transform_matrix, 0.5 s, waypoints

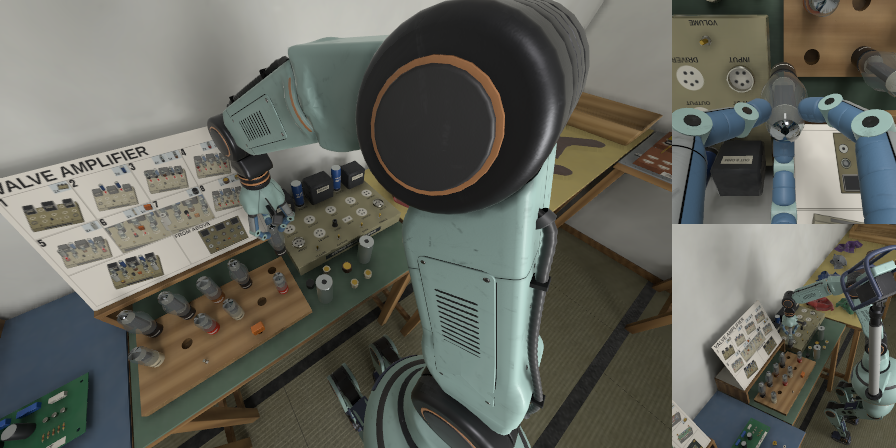R 432 120 187, -1 0 -100, 48 88 0, 25, tips 0 -19 145, 18 11 146, -18 10 146. Base. Camera 43 170 629, 55 -34 -77, -52 -85 0
matrix: -0.877 0.480 -0.008 0.432 0.480 0.877 0.001 0.120 0.007 -0.003 -1.000 0.187; gripper: 0.025; thumb: 0.000 -0.019 0.145; index: 0.018 0.011 0.146; middle: -0.018 0.010 0.146
base: 0.000 0.000 0.000

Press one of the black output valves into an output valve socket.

matrix: -0.877 0.480 -0.009 0.476 0.480 0.877 -0.003 -0.065 0.006 -0.007 -1.000 0.218; gripper: 0.010; thumb: 0.000 0.007 0.128; index: -0.018 -0.010 0.117; middle: 0.017 -0.010 0.118
